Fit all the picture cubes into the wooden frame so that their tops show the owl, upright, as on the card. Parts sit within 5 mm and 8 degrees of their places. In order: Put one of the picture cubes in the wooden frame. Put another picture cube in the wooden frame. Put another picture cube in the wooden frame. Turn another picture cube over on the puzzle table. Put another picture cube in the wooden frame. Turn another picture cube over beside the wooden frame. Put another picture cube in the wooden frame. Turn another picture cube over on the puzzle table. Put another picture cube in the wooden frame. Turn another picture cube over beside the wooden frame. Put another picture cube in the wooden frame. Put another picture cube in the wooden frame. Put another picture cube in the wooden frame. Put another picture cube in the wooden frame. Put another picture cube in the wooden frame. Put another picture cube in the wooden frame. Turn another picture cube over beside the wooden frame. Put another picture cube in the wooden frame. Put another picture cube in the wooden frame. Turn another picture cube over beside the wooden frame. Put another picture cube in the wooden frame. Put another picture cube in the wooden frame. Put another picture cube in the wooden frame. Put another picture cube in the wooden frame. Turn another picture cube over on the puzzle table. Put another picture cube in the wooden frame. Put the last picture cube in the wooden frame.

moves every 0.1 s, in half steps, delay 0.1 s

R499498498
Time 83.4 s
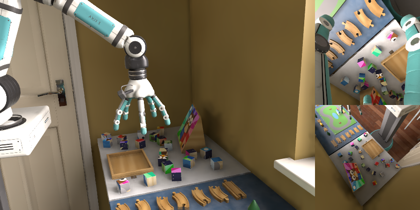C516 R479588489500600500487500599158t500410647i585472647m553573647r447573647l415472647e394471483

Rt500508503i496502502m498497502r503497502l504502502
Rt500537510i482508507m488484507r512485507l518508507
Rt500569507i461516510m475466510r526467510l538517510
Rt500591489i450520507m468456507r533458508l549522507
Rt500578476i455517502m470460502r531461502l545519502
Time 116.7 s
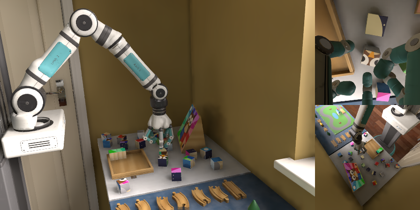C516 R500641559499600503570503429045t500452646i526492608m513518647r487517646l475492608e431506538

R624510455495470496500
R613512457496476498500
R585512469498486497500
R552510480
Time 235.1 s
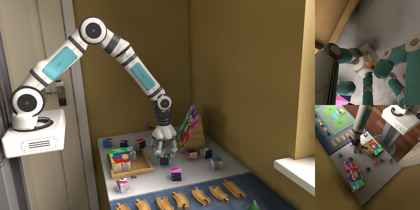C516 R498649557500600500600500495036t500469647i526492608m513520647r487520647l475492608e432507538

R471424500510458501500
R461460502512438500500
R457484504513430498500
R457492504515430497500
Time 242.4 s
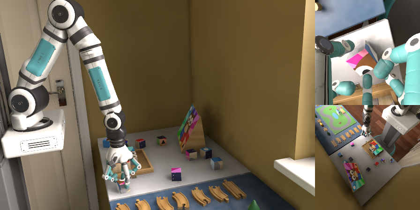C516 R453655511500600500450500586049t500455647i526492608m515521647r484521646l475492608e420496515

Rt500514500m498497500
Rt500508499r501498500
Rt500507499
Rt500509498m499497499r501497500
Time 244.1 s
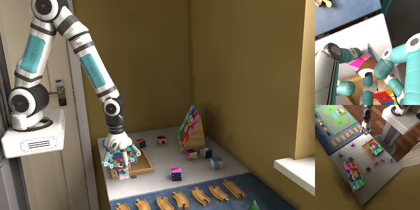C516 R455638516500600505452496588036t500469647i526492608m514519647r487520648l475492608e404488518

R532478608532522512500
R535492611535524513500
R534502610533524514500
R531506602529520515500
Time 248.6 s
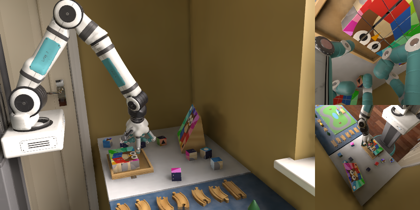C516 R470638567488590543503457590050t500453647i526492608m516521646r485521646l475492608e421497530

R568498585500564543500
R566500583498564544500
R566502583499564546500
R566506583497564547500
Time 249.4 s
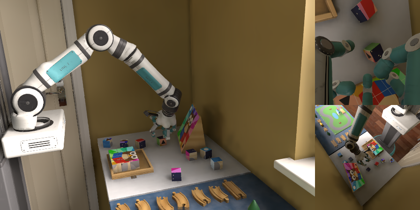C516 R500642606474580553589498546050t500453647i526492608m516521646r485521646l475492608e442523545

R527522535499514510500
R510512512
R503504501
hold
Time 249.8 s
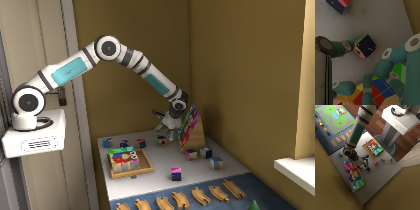C516 R502644609474580554590501543050t500453647i526492608m516521646r485521646l475492608e445528548

hold
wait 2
R501496497
hold
hold
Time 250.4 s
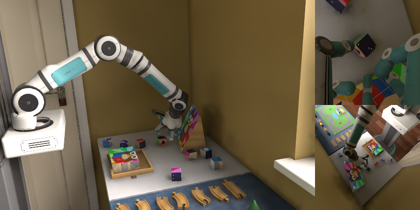C516 R502644609474580554590500543050t500453647i526492608m516521646r485521646l475492608e445528548

hold
R497506502
R494514509
R488528518
R484536523
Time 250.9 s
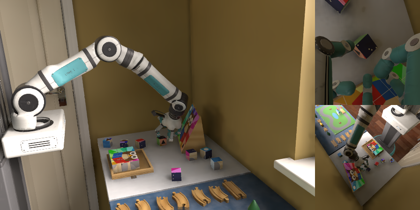C516 R501648611474580554590500543050t500453647i526492608m516521646r485521646l475492608e446530549

R483540525
R487534523
R489528517
R492518510
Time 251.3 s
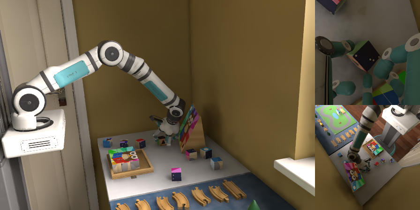C516 R499656616474580554590500543050t500453647i526492608m516521646r485521646l475492608e447535553

R493508504
hold
hold
hold
Rt500511500m497497500r502497500
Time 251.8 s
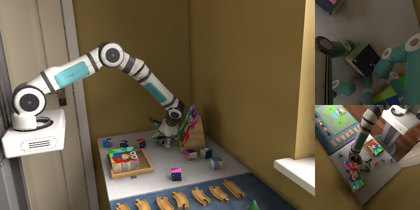C516 R498657617474580554590500543050t500453647i526492608m516521646r485521646l475492608e447536553

Rt500514500
Rt500514500
Rt500509500
Rt500507499
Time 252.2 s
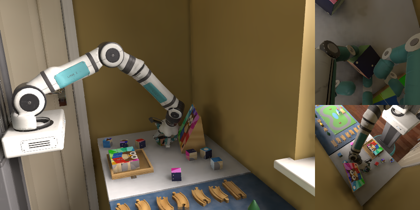C516 R498657617474580554590500543038t500465647i526492608m513519647r487519647l475492608e447536553

Rt500510498m500498500r501498500
Rt500512496m500497500r501496500
Rt500513495m499495499r501494499
Rt500512494m499493498r501491497
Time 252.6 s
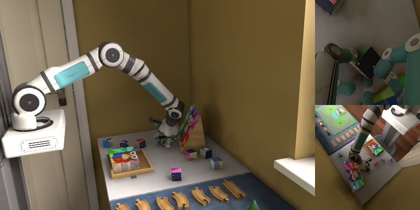C516 R498657617474580554590500543038t500469648i526492608m514521648r487521648l475492608e447536553

Rt500512493m498490496r501488495
hold
hold
R499498498
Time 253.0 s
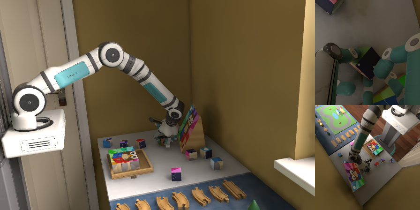C516 R498657617474580554590500543036t500469646i526492608m513519647r487520647l475492608e447536553

R499494498
R499480498
R499458496
R503428486497502499500
R511410469490502499500
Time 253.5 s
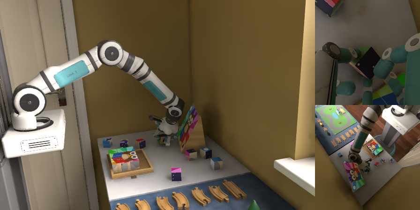C516 R498651616474580554590500543036t500468646i526492608m513519647r487519647l475492608e444530552

R522434438467506500500
R528474412442510502500
R522498399426514501500
R510502395418518496500
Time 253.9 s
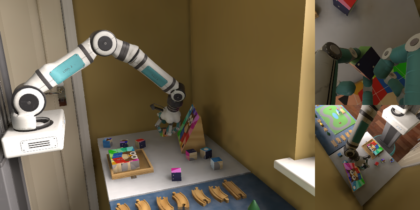C516 R503641602476592530593512536036t500468646i526492608m513519647r487519647l475492608e441523551

R491498388417522490500
R478494383418526484500
R477492381418524480500
R485496386416520474500
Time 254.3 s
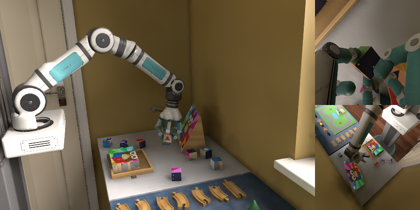C516 R501641576485596477598518510036t500468646i526492608m513519647r487519647l475492608e437520554

R496506388419516472500
R501520396428512471500
R502552427454506480500
R499580465477502491500
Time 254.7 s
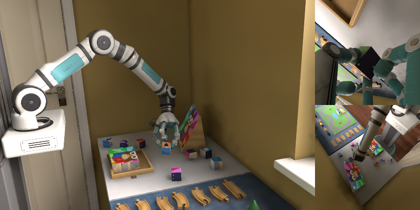C516 R502643553497574432600498494036t500468646i526492608m513519647r487519647l475492608e440528559

R498572487
R498546497
R498522497
R496512498
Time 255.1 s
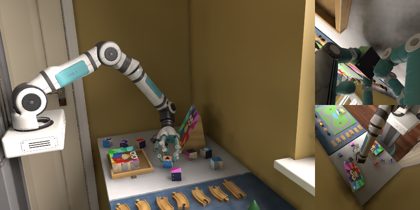C516 R502656551499570428600496494036t500468646i526492608m513519647r487519647l475492608e443536562

hold
hold
hold
Rt500486500m502503500r498503500
Rt500487499m503505500r497505500
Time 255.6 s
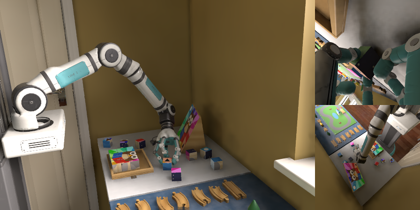C516 R502657551499570428600496494036t500468646i526492608m513519647r487519647l475492608e443537562

Rt500488499m504506500r496506500
Rt500490500m502503500r498503500
Rt500496501m500499500r500499500
Rt500499501
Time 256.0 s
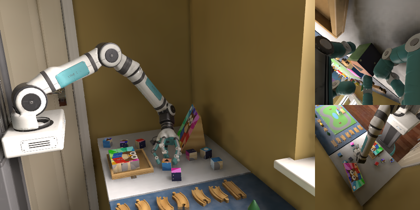C516 R502657551499570428600496494054t500453645i526492608m516524647r483524647l475492608e443537562

hold
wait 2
R501486509
R504472517504500499500
R504460509528500499500
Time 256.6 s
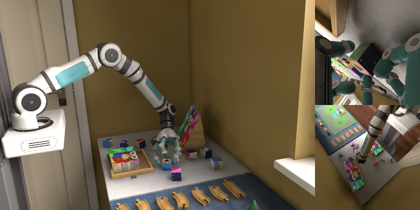C516 R502655552499570429600496494051t500453646i526492608m516522647r484522647l475492608e442535562

R503458493552500499500
R501462480568500498500
R501472476575500498500
R504478476571500499500
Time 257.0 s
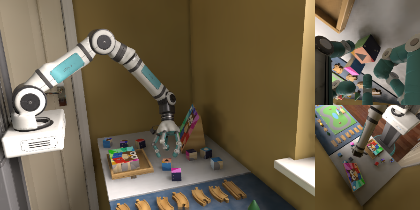C516 R503648552499592460600498493051t500453646i526492608m516522647r484522647l475492608e437515546

R505482478561500498500
R502486482542500499500
R502488484523500499500
R500492493512500500500
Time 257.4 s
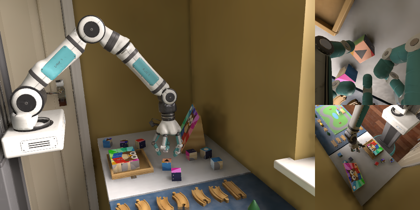C516 R504645549500600497600500492051t500453646i526492608m516522647r484522647l475492608e434509535

hold
hold
hold
hold
hold
